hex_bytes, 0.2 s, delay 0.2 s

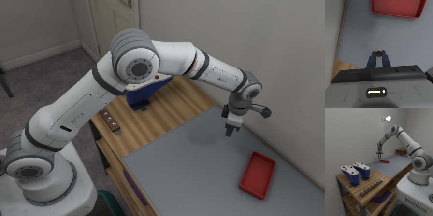R 261 688 534, -1 100 0, -35 0 -94, 16. Base. Camera 810, 1 73 69, 100 -2 0

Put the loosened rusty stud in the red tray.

A5185D8717FE80383CFFF800800800
